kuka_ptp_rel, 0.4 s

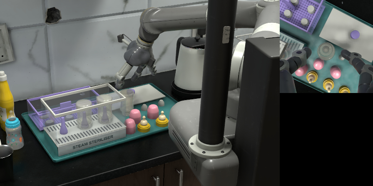R joints 42 86 80 98 103 -66 -52, 715 136 148, 32 25 -91, 62 -79 0, 69, tips 0 -47 176, 30 124 157, 0 45 178, -30 125 157. Torso joints 884. Base. Camera -810 524 874, 86 -25 -44, -27 -96 1

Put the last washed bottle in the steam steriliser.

PTP_REL {A1 -0.30, A2 2.73, A3 -2.07, A4 -0.70, A5 -3.76, A6 2.03, A7 -0.21}
GRIP(59.5)
SET_thumb({thumb_x 0.0, thumb_y 5.4, thumb_z 0.0})
SET_middle({middle_x 0.0, middle_y -5.2, middle_z 0.7})
